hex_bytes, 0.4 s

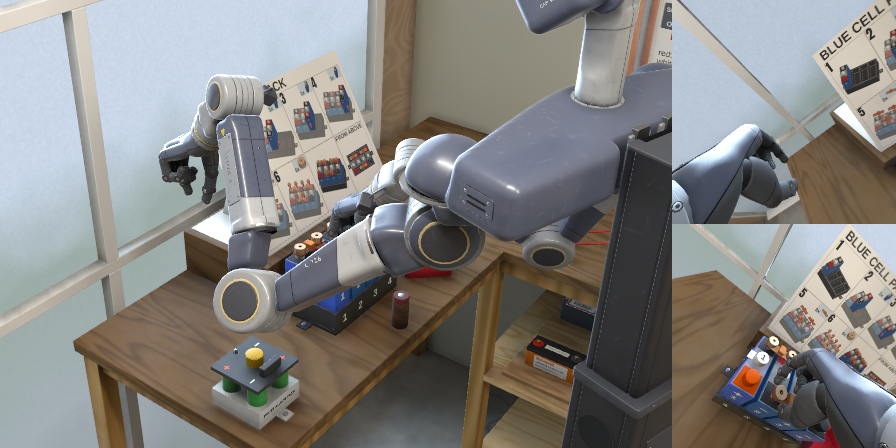R 39 940 1449, 0 100 -1, -80 0 61, 9, tips 4 31 124, 27 64 125, 7 45 70, -10 42 62, -22 41 56. L -223 761 1343, 0 100 0, 78 0 -62, 14, tips 15 -26 125, 15 -67 125, 6 -44 74, -10 -40 66, -22 -39 59. Base. Camera 1085, 1 52 85, 100 -1 0

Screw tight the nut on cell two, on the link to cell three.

800800800800800800FFF89E89F7EC7A274F7CF800800800800800800800800800800800800800800800DB5800800800800800800800800800800800800800800800800800800
